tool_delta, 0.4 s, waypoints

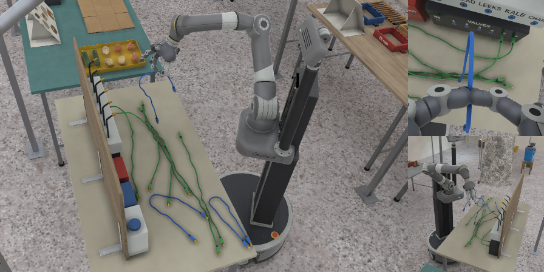R -123 1252 1563, -41 90 -13, -49 -10 87, 0, tips 0 -18 156, 30 95 176, 0 0 159, -30 95 177. Base. Camera 2454, 7 73 68, 100 -9 0

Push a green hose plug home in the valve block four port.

R500500500500500500500t500517489i500500500m500475479r500500500
